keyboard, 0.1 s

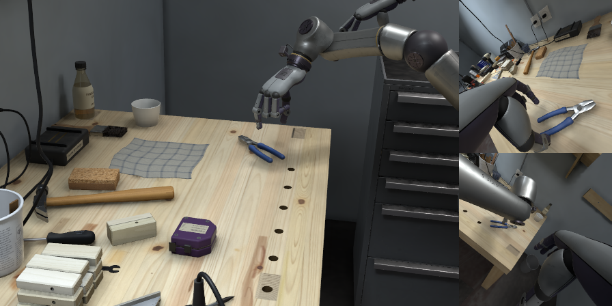R 394 414 1659, 0 100 0, -100 0 10, 106, tips 16 -12 136, 28 115 137, 6 116 138, -18 116 134. L 125 568 1467, -2 100 -1, 74 2 67, 36, tips 17 -11 137, 26 -90 138, 6 -36 98, -11 -31 88. Camera 1563, 1 41 91, 100 -2 0

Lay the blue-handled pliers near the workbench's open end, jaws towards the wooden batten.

L> d10 r9 s7
